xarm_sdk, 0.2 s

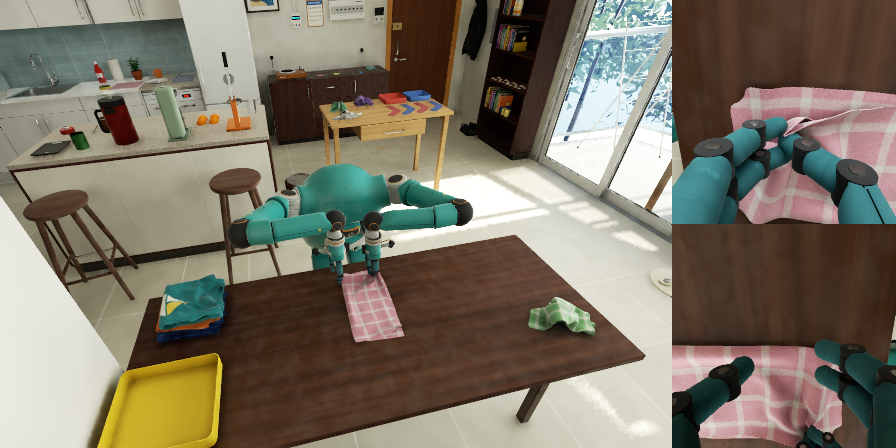R 390 -92 91, 0 -1 -100, -100 0 0, 48, tips 0 -33 145, 12 32 147, -12 33 147. L 358 53 42, 0 1 -100, 100 1 0, 0, tips 0 4 145, 12 -5 148, -12 0 145. Base. Camera 1296 -240 959, -81 14 -58, 20 98 -5
right.set_servo_cartesian([389.9, -91.5, 90.8, -179.7, -0.5, -89.9])
right.set_gripper_position(324)
right.move_thumb(0.0, -32.7, 145.4)
right.move_index(11.5, 32.2, 146.6)
right.move_middle(-11.5, 32.7, 146.6)
left.set_servo_cartesian([357.6, 52.8, 41.6, -179.9, -0.6, 90.5])
left.set_gripper_position(0)
left.move_thumb(0.0, 3.9, 145.4)
left.move_index(11.5, -5.4, 148.4)
left.move_middle(-11.5, 0.1, 145.3)
base.move(0.0, 0.0, 0.0)

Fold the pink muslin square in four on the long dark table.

right.set_servo_cartesian([389.9, -91.6, 90.7, -179.7, -0.5, -90.0])
right.set_gripper_position(322)
right.move_thumb(0.0, -32.4, 145.4)
right.move_index(11.5, 31.8, 146.5)
right.move_middle(-11.5, 32.3, 146.6)
left.set_servo_cartesian([360.7, 49.5, 55.6, -179.8, -0.6, 90.5])
left.move_thumb(0.0, -7.5, 140.4)
left.move_index(11.5, 7.4, 142.6)
left.move_middle(-11.5, 5.2, 142.7)
base.move(-0.2, 0.0, 0.0)
